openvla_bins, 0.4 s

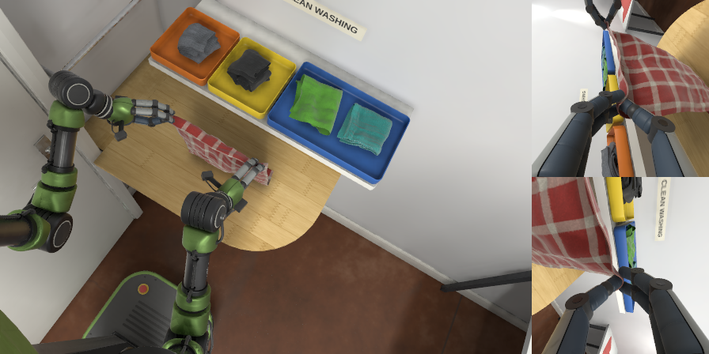R -24 -24 967, 55 -60 58, 26 -53 -80, 0, tips 0 -5 146, 12 6 148, -12 4 146. L -259 -159 992, 93 6 37, -36 36 86, 0, tips 0 5 146, 12 -3 148, -12 -5 148. Base. Camera 1284, 11 -36 -93

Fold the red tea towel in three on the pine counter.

132 117 100 128 128 128 0 128 128 128 128 128 128 128 128 128 131 117 101 128 128 128 0 128 128 128 128 128 128 128 128 128 128 128 128
